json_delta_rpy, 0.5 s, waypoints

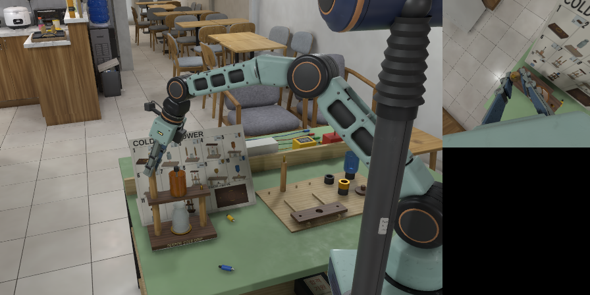R 379 641 265, 12 42 -90, 96 -28 0, 21. Base. Camera -659 359 805, 91 6 -41, 6 -100 -2

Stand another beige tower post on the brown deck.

{"arm": {"position": {"x": -1.5, "y": -2.4, "z": 2.0}, "rotation": {"roll": -0.5, "pitch": -0.2, "yaw": 0.0}, "grip": 0.08}, "base": {"forward": -0.1, "left": -0.1, "turn_left": 0.0}}
